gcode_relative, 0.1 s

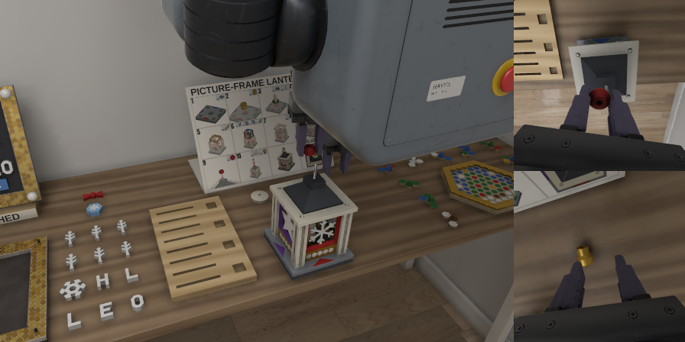R 435 -206 67, 0 0 -100, -11 -99 0, 44. L 254 -3 280, 0 0 -100, -27 -96 -1, 28. Base. Camera -429 420 749, 76 -34 -55, -40 -92 2

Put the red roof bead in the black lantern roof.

T2 G91 G1 X-2.7 Y-2.2 Z-3.2 A-0.3 B0.1 C-0.4 S19.9
